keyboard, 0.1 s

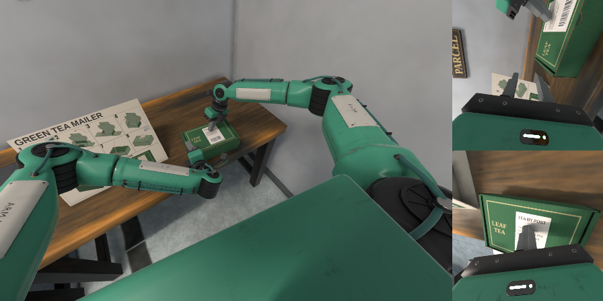R -76 569 580, -34 94 -10, 67 32 67, 0. L -145 511 406, -45 24 86, 11 97 -21, 40. Base. Head -24 52. Camera 1445, 0 79 61, 100 0 0

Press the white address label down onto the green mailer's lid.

R> d4 s7 L> a1 r1 s1
